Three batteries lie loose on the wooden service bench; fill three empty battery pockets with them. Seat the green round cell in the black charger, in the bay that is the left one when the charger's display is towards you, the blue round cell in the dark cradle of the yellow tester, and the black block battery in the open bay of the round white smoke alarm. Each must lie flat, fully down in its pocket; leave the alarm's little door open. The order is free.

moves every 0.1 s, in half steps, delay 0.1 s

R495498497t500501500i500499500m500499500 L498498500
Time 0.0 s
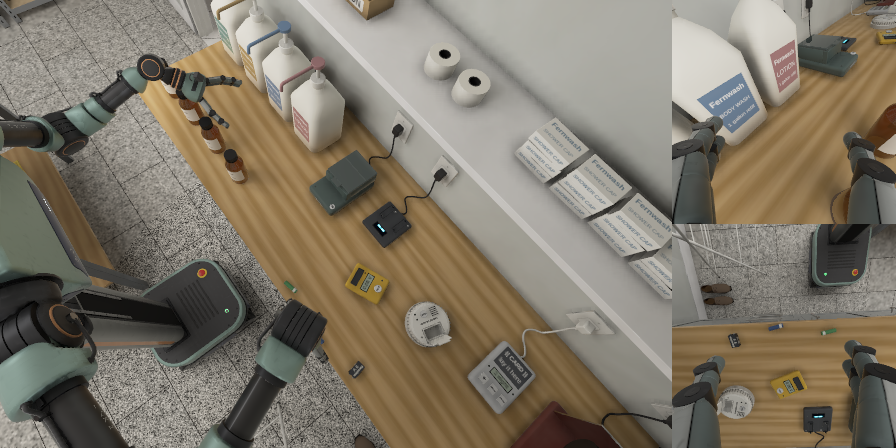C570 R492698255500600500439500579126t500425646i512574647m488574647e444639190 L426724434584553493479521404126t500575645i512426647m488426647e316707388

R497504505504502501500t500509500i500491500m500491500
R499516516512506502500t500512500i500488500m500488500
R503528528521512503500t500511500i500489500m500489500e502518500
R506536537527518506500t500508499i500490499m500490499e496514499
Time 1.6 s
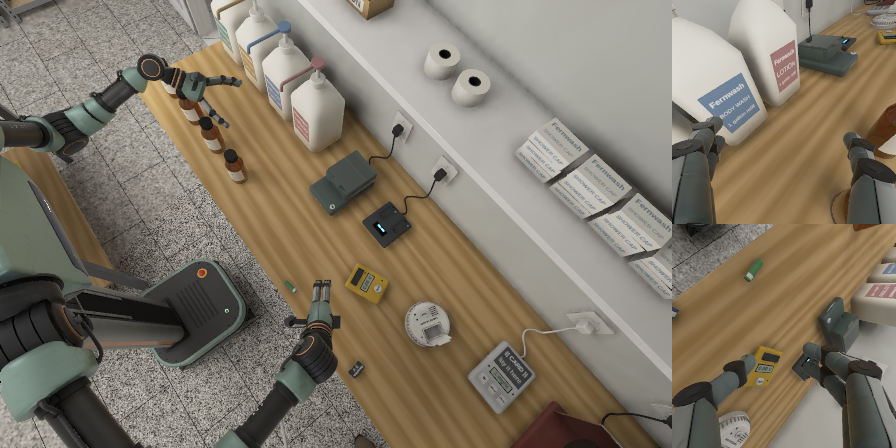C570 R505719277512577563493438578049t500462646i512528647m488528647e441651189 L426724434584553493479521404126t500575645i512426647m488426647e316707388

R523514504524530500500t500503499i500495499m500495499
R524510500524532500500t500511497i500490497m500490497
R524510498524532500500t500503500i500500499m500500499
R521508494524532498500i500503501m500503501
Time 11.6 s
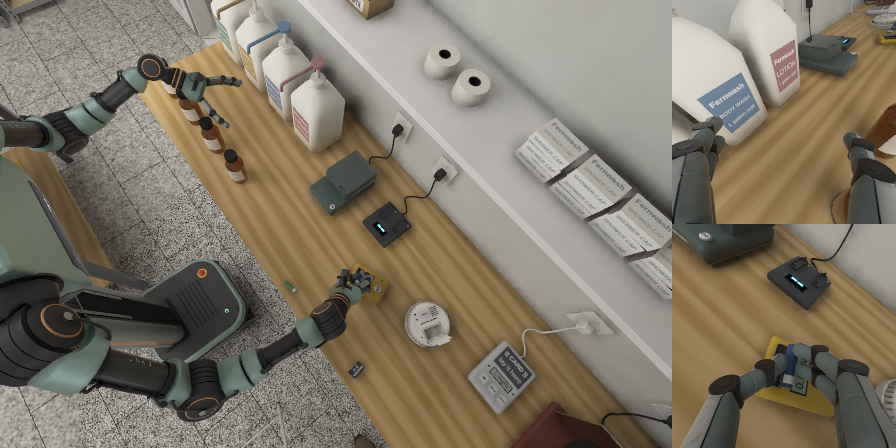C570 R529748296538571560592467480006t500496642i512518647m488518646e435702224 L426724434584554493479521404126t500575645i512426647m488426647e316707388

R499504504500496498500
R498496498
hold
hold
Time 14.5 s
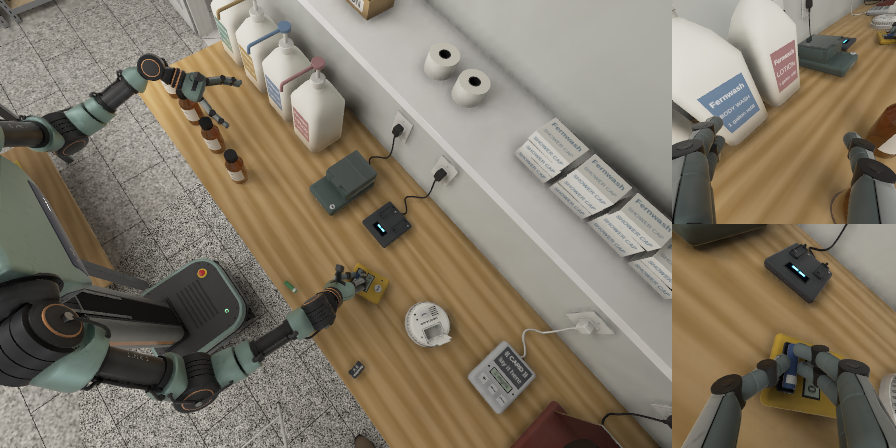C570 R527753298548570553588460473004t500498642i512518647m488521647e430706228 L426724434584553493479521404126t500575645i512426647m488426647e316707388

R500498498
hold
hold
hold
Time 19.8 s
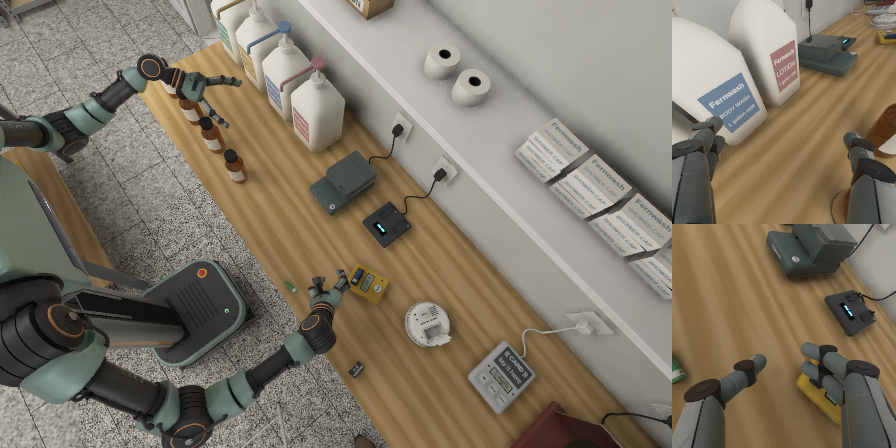C570 R506744293511571569590463524037t500472646i512527647m488526647e432696211 L426724434584553493479521404126t500575645i512426647m488426647e316707388

R454498491498460502500
R454500493498460502500
R452502494500460502500
R452504492500460502500
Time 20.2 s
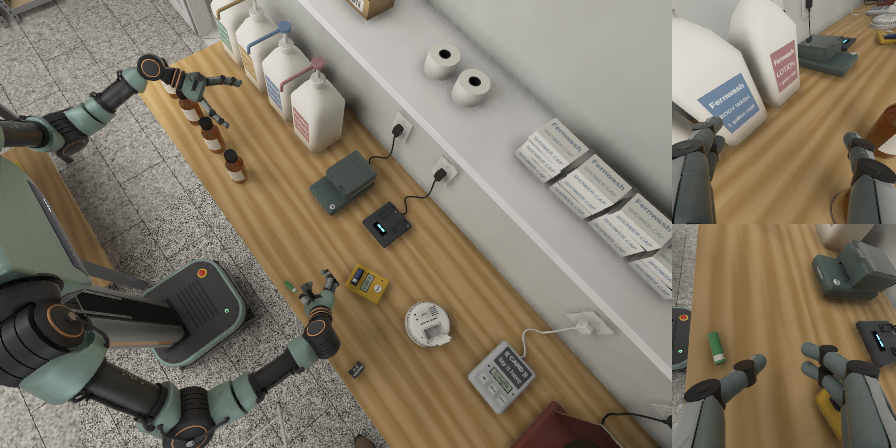C570 R498744291492572569581464546037t500472646i512527647m488526647e433696212 L426724434584553493479521404126t500575645i512426647m488426647e316707388

R452506492500460502500
R454506493498460502500
R455510495499460504500
R453512496499458504500
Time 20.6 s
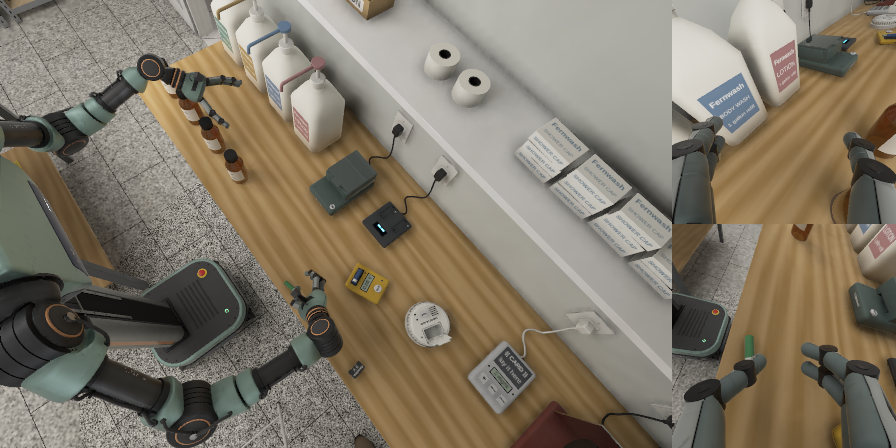C570 R486746289469571563563465570037t500472646i512527647m488526647e434698217 L426724433584553493479521404126t500575645i512426647m488426647e316707388

R455516495498462502500
R461520498500470500500
R472522501500478502500
R484512499
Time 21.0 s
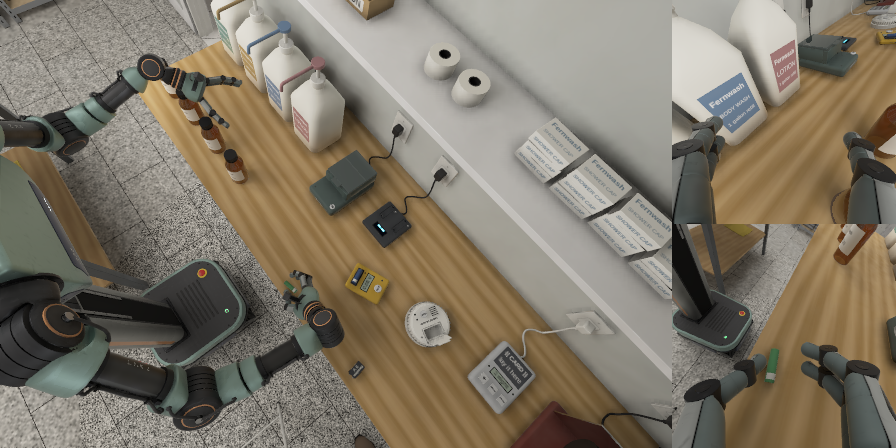C570 R478750289455571554546466582037t500472645i512527647m488526647e434701221 L426724434584553493479521404126t500575645i512426647m488426647e316707388

R494502499
hold
hold
R500510498500502498500t500505500i500494500m500494500
R500522498500504498500
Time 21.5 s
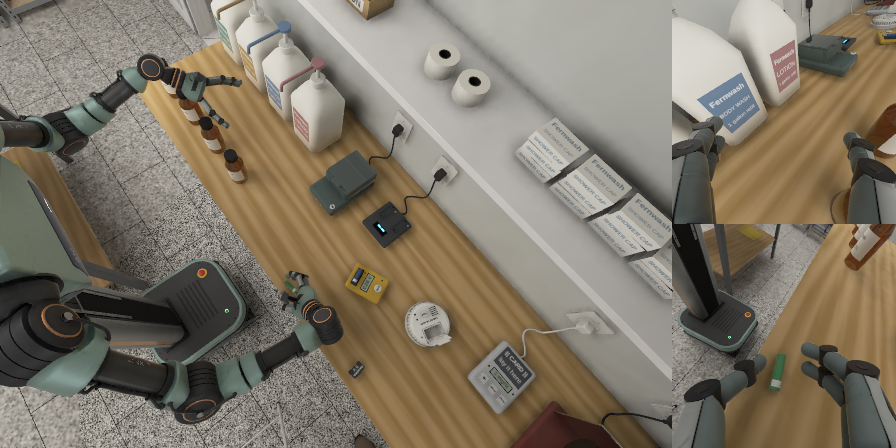C570 R477751289452571552542467584037t500472645i512527647m488526647e433702223 L426724434584553493479521404126t500575645i512426647m488426647e316707388

R500528498500504500500t500505500i500494500
R500528500500504500500t500505500i500494500m500494500
R500522500t500502500i500499500m500499500
R498516498t500504499i500496499m500497499
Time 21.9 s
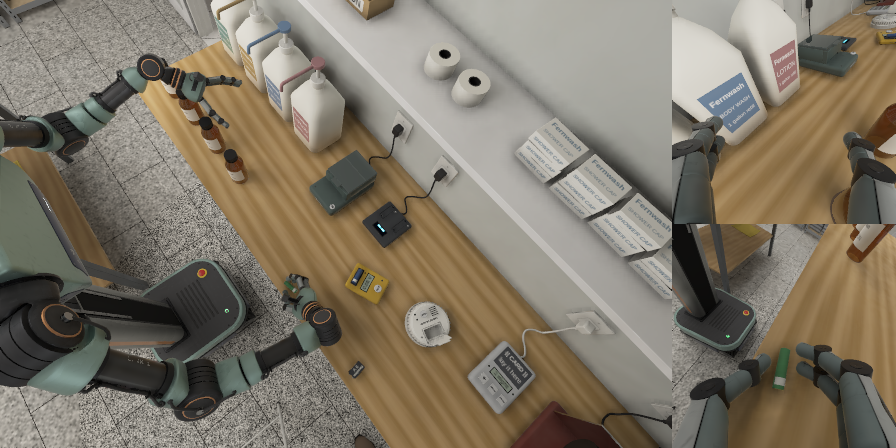C570 R477757289453571553544467583026t500478645i512520647m488520647e432703225 L426724434584553493479521404126t500575645i512426647m488426647e316707388

R498508498t500507498i500493498m500494498
Rt500510497i500490497m500491497
hold
Rt500495502i500503501m500502501
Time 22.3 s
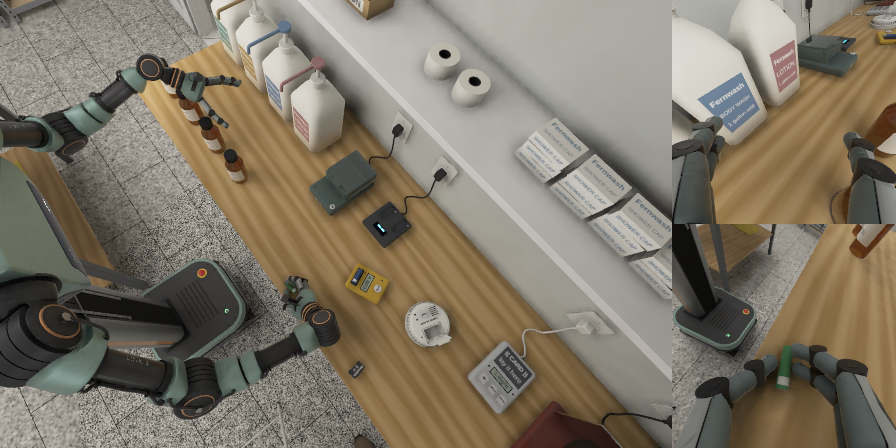C570 R477759288454571553544467583012t500486643i512514645m488515645e432704226 L425724433584553493479521404126t500575645i512426647m488426647e316707388

Rt500492504i500506502m500505502
Rt500491504m500505502
Rt500491504m500503501
Rt500497501m500492497
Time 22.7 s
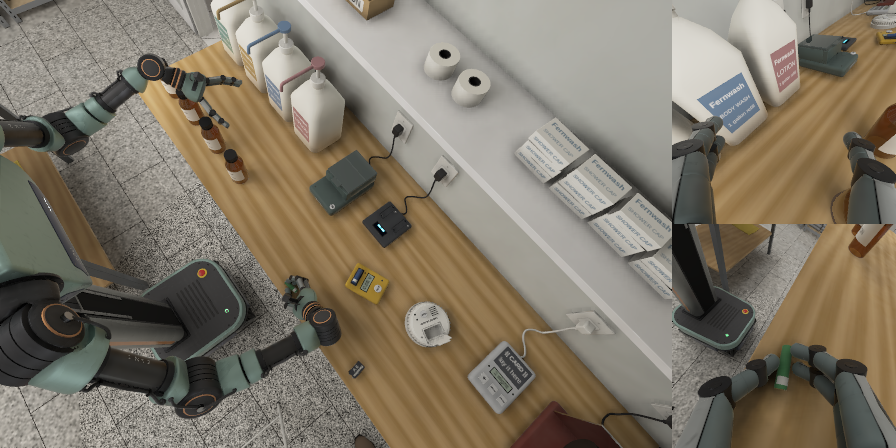C570 R477759289454571553544466583014t500486644i512516646m488518647e432704226 L426724434584553493479521404126t500575645i512426647m488426647e316707388

Rt500507498m500492497
Rt500510496m500492497
Rt500509497m500492497
hold
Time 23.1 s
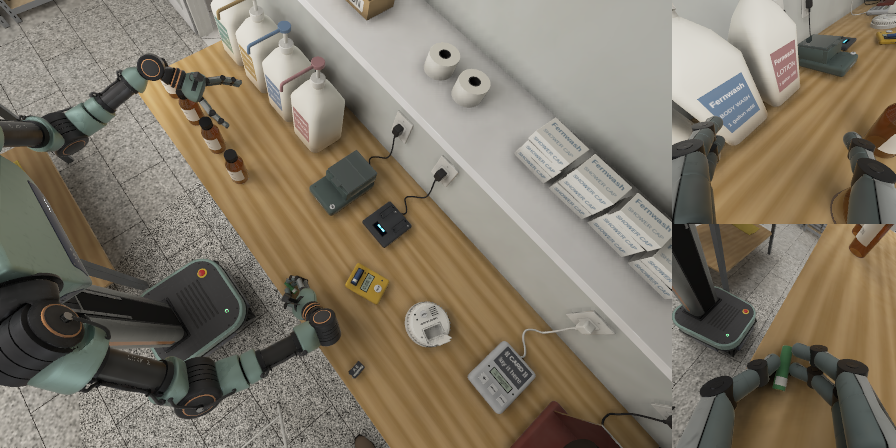C570 R477759289454571553544467583009t500489643i512517646m488513645e432704226 L426724434584553493479521404126t500575645i512426647m488426647e316707388

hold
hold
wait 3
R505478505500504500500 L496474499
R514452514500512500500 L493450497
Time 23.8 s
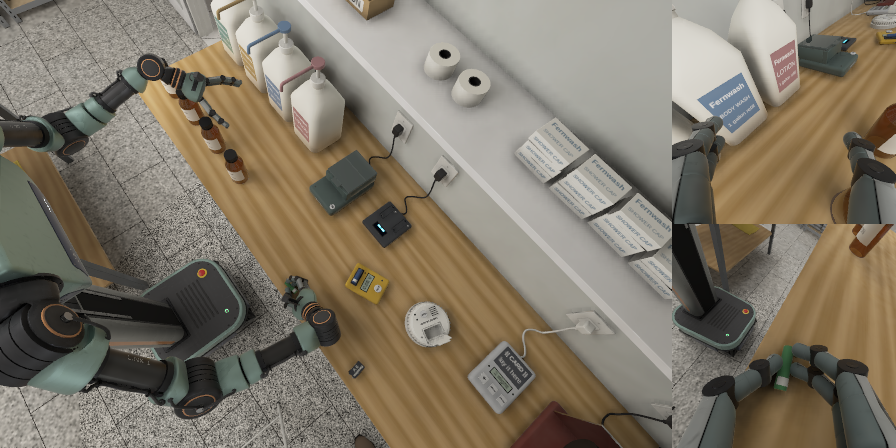C570 R477759289454571553544467583008t500490643i512517646m488513645e432703225 L426724434584553493479521404126t500575645i512426647m488426647e316707388

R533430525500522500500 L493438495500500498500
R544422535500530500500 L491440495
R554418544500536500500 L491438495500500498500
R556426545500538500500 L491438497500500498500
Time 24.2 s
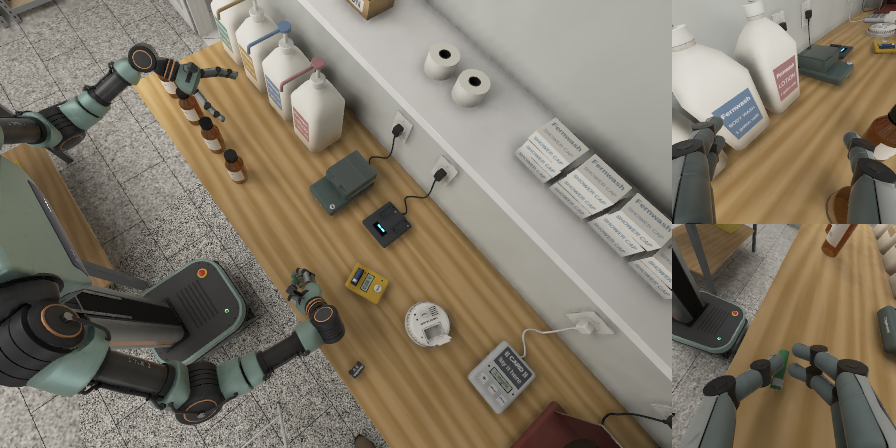C570 R483747294462571559556467576003t500493642i512517646m488509643e435701223 L425713433585553493479521404126t500575645i512426647m488426647e314705391

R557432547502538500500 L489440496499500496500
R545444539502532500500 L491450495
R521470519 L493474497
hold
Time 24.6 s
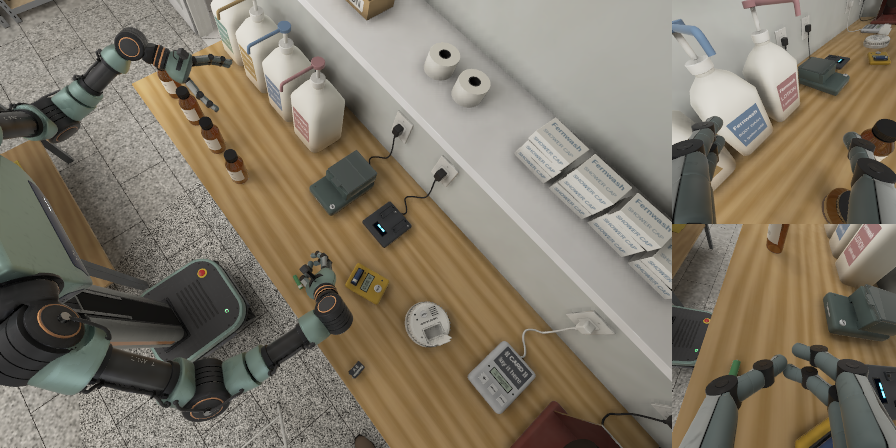C570 R496732304479571567574467558000t500495641i512517646m488506642e439698226 L423701432585551493480521404126t500575645i512426647m488426647e311701396

R498500498
R498498498t500492503i500499500m500510504 L498498498
R490502489500496500500t500480504i500508500m500518504
R478510477500490500500t500479504i500510500m500519504
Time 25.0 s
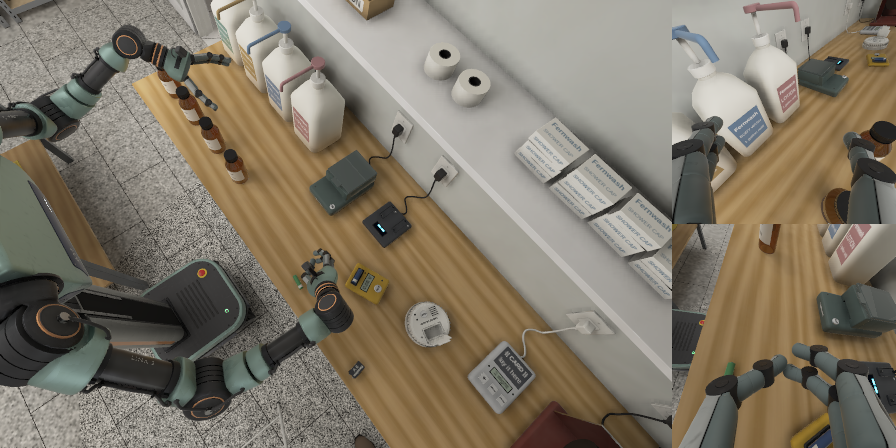C570 R496732304479571567574467558001t500494642i512517646m488507643e439698226 L423701432586551493480521404126t500575645i512426647m488426647e311701396

R464528465500482500500i500509500
R455542459500478500500
R450558458500476500500m500503500
R453564463502478500500
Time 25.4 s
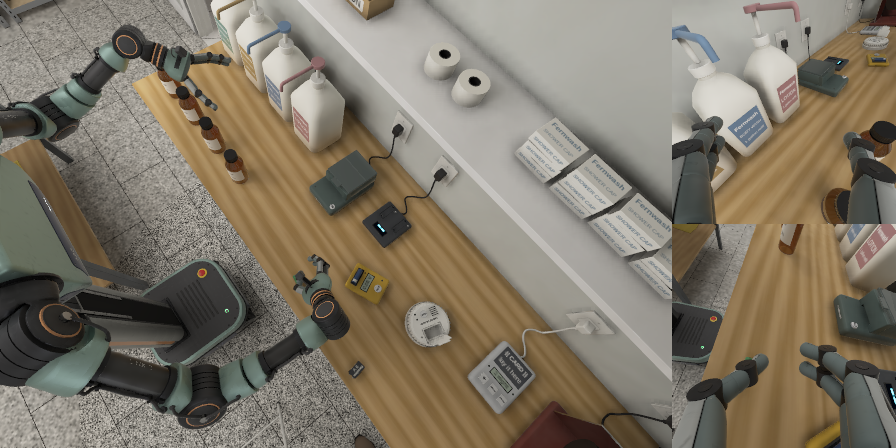C570 R490738298472571564567467566035t500474646i512526647m488525647e437698221 L423701432586551493480521404126t500575645i512426647m488426647e311701396

R464558476502484500500
R478546487500490500500
R489528496
hold
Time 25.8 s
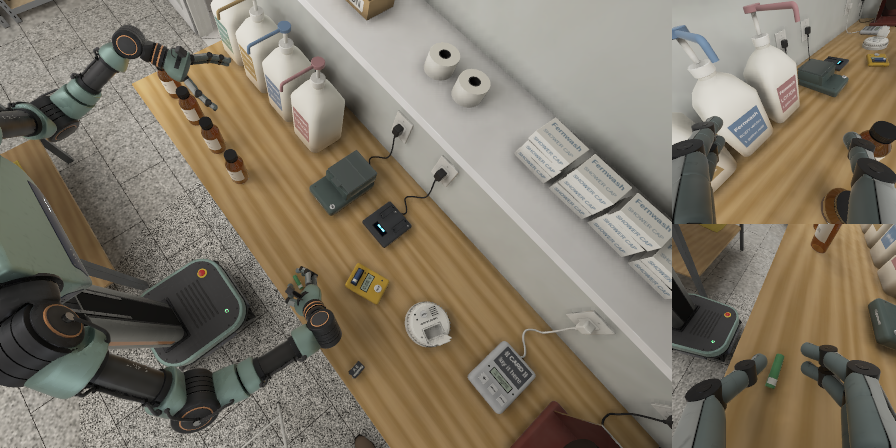C570 R482750292464570561559466573036t500473646i512526647m488526647e433701220 L423701432586551493480521404126t500575645i512426647m488426647e311701396

hold
hold
R498510500t500505500i500495500m500495500
R500522500
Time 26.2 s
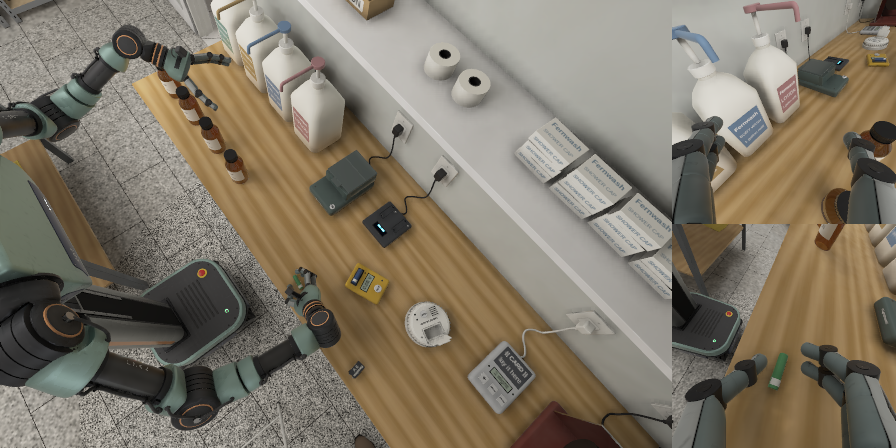C570 R482751292464571561559466574036t500473646i512526647m488526647e432702221 L423701432586551493480521404126t500575645i512426647m488426647e311701396

R500528502t500505500i500495500m500495500
R500526500t500505500i500495500m500495500
R498522498t500501500i500499500m500499500
R498516498t500504499i500497499m500497499
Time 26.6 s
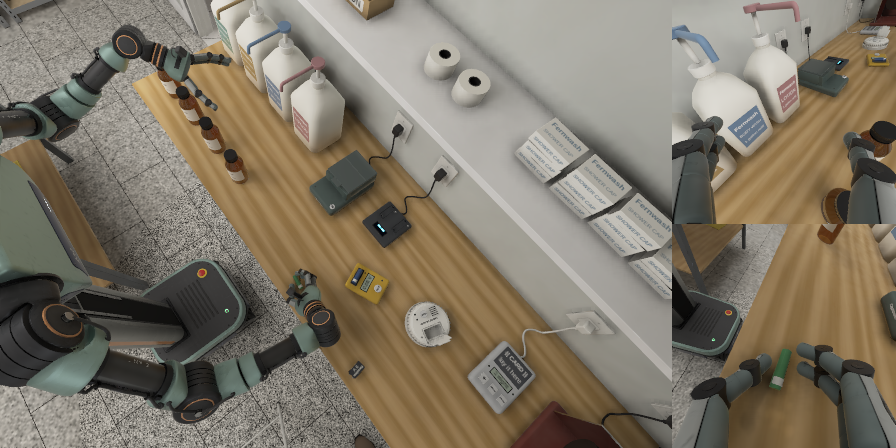C570 R482757293464571561559467574024t500479646i512520647m488520647e432703224 L423701432586551493480521404126t500575645i512426647m488426647e311701396

R498508498t500502500i500497500m500497500
Rt500503499i500497499m500497499
Rt500505499i500495499m500495499
Rt500509497i500492498m500493498
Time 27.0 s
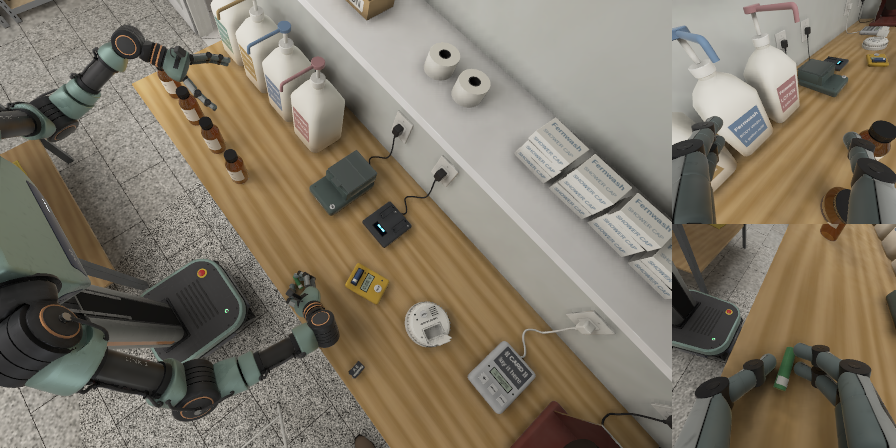C570 R482758292464571561559467574018t500483644i512518646m488518646e432704225 L422700432586551493480521404126t500575645i512426647m488426647e311701396

R500502502500500500500t500496502i500494498m500497501
R498500500t500499502m500492497
Rt500507498i500498499m500492497
Rt500508498m500493497
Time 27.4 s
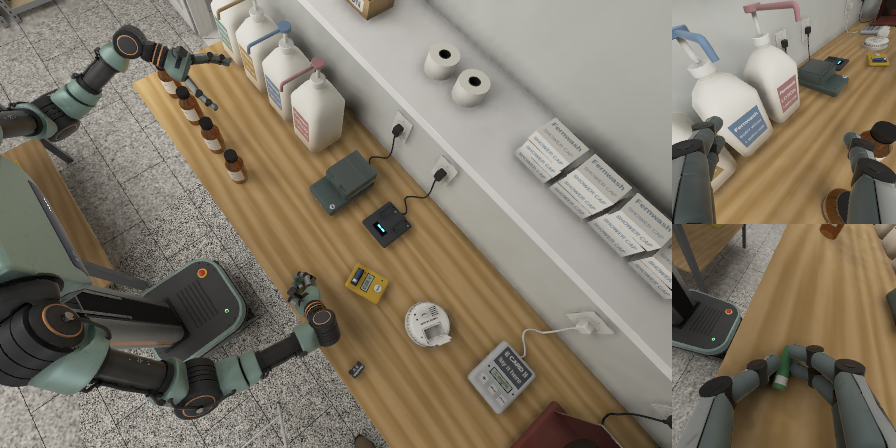C570 R483759293464571561559467574008t500487643i512511644m488514646e432704225 L423701432586551493480521404126t500575645i512426647m488426647e311701396

Rm500495498
Rt500505498m501494498
Rm501493497
Rm501493497
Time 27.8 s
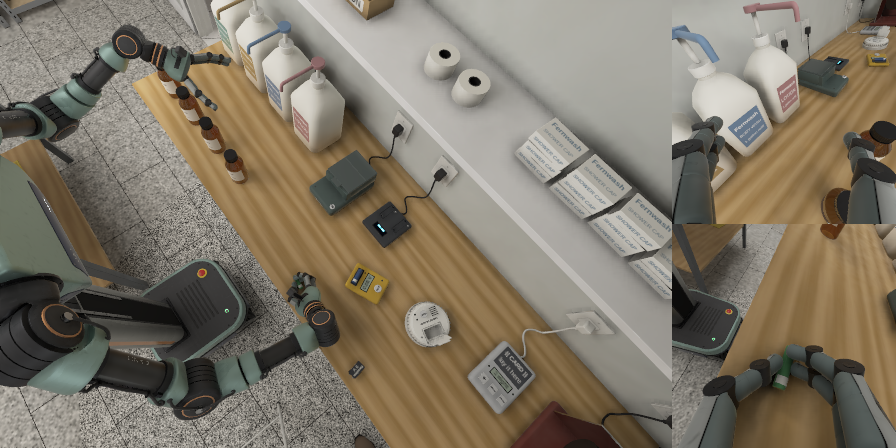C570 R482759293464571561559467574005t500490643i512511644m488514645e432704225 L423701432586551493480521404126t500575645i512426647m488426647e311701396

Rm501493497
Rm501493498
Rt500504499m502493498
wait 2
R505476505500504500500 L495484497
R514454514500510500500 L491468495500500498500
R533434527500520500500 L489460496
R549426539500528500500 L489462496
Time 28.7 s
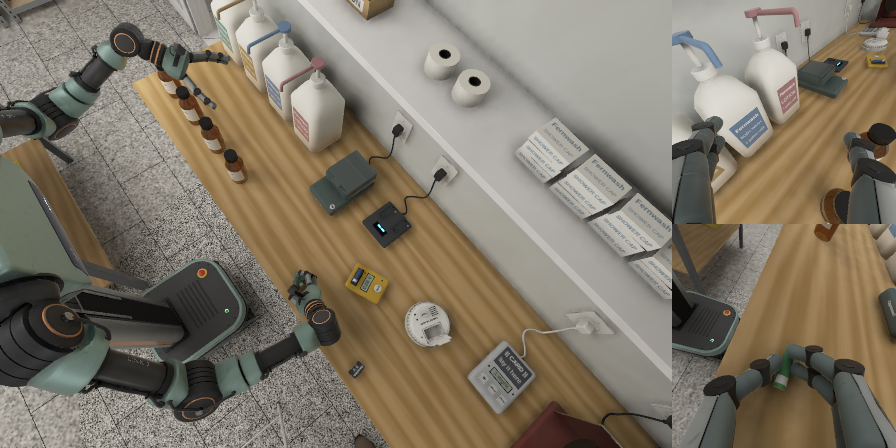C570 R485753295467571562562467571005t500490644i512511644m488514645e433702224 L422697432586551493480521404126t500575645i512426647m488426647e310699398

R557428547500534500500 L489462496500500498500
R563432552500538500500 L489462496
R564438554502538500500 L489462496500500498500
R562442555502538498500 L491462495
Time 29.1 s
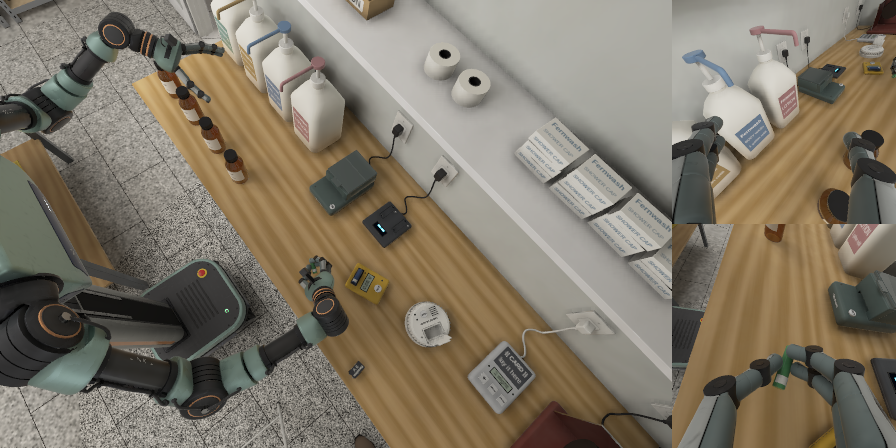C570 R498739305483571568578468553005t500490644i512511644m488514645e438700228 L420689431586550493480521404126t500575645i512426647m488426647e308696401

R561444553500538498500 L491462495499500496500
R563444552500538498500 L489462496
R563448552500538500500 L489462496
R561450553500538500500 L489462496502500498500
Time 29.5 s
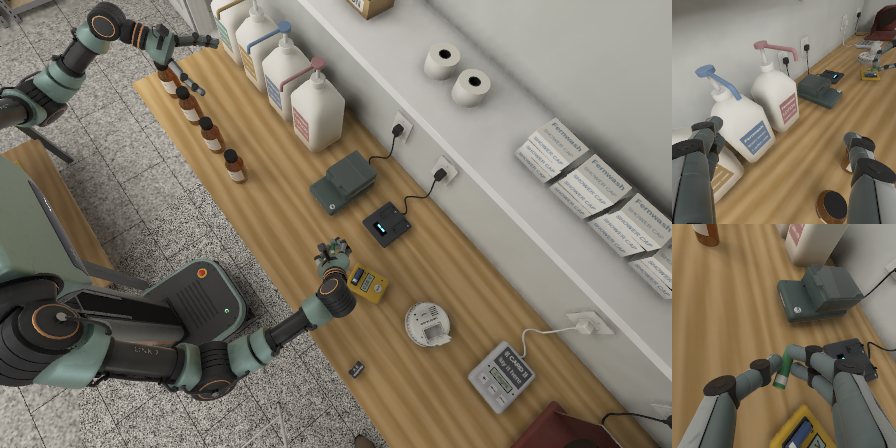C570 R510729315500571570588467533005t500490644i512511644m488514645e441700236 L419682431587548493481521404126t500575645i512426647m488426647e306693403

R561450553500538498500 L489464496
R562450555502538498500 L489462494499500496500
R562452555502538500500 L489460494
R561452553500538500500 L489462496
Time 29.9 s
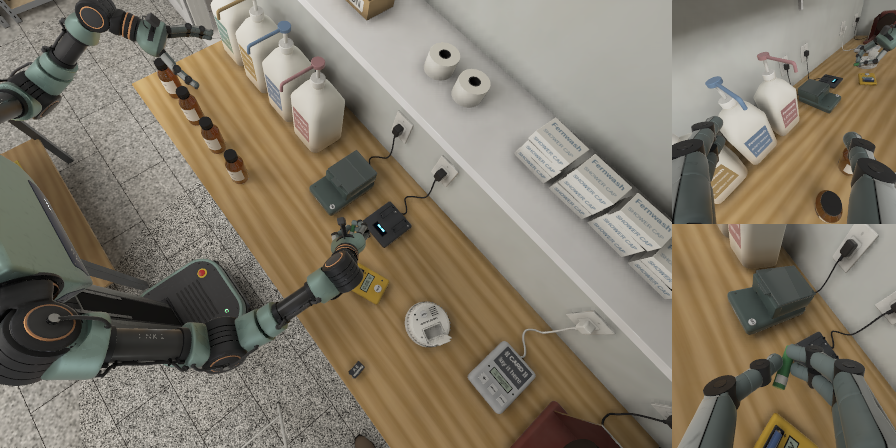C570 R526718328521571568594467505005t500490644i512511644m488514645e447696253 L417674430588547493481521404126t500575645i512426647m488426647e303688407

R564452554500538498500 L491462493500502498500
R563456552500538498500 L491464495
R564454554500538498500 L489462494500500498500
R561456553500538498500 L489462494500500498500
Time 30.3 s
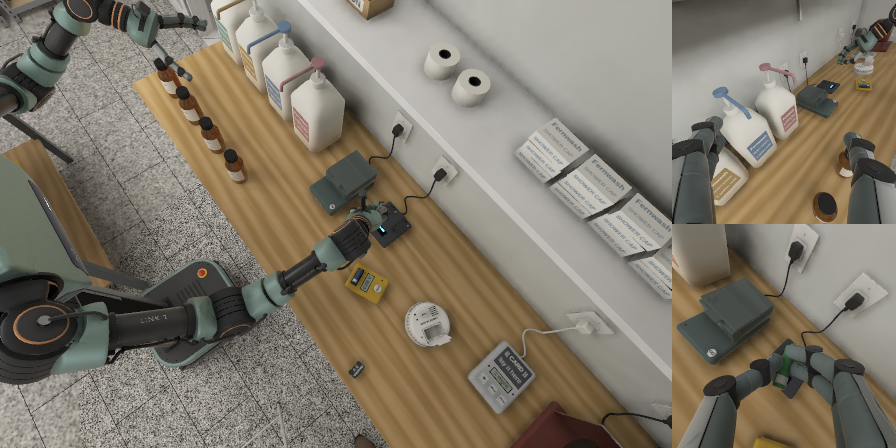C570 R538710339536571561593467482005t500490644i512511644m488514645e450690266 L416667429588546493481521404126t500575645i512426647m488426647e303685409

R564454554500538500500 L489460494501500496500
R561458551500538500500 L491462493
R547466541500530498500 L491462493500500498500
R531478527498520498500 L491464493500500498500
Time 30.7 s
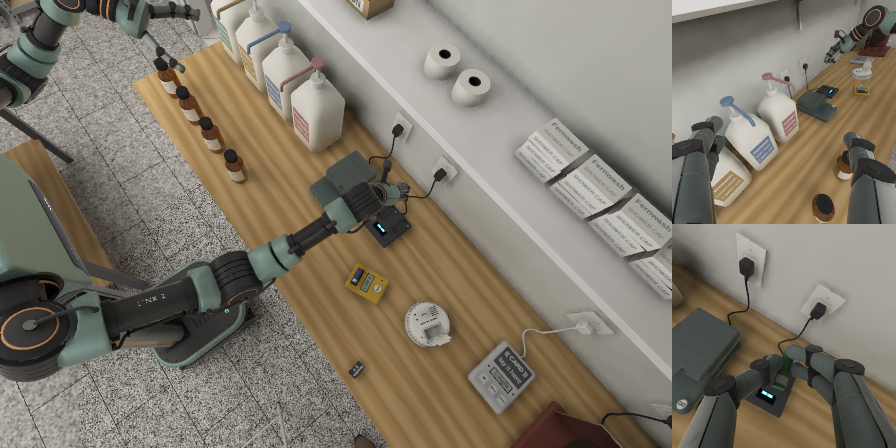C570 R552701350551571549585468458005t500490644i512510644m488514645e455674282 L414659428589545493481522404126t500575645i512426647m488426647e301680412

R516488512 L493476495
R502494500500504500500 L495490495
hold
R497498494 L497498496
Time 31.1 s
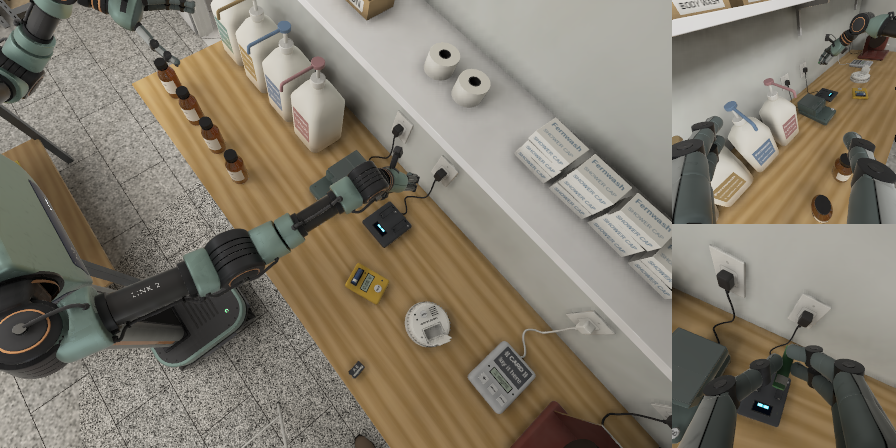C570 R557698354556571543580467450005t500490644i512511644m488514645e456664288 L413655428590544493482522404126t500575645i512426647m488426647e300677413

hold
R497504496 L498504498
R495514497e500512502 L498514498e510522498
R495526497e500526502 L497526496e510536500
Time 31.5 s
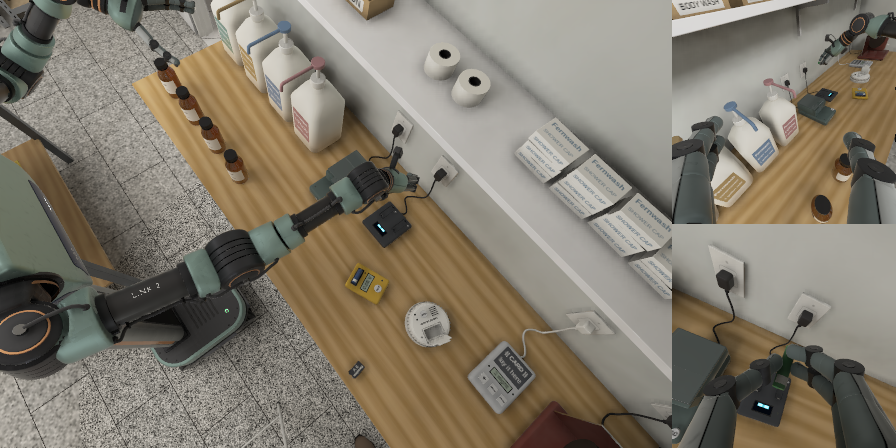C570 R557698354556571543580467450005t500490644i512511644m488514645e456664288 L413655428590544493482522404126t500575645i512426647m488426647e300678413

R497536496e500536502 L497536496e510548500
R499542496e500538502 L500544498e508550499
R497552496e500542502 L498552498e501552496
R497554496e500542502 L497554496e501552496
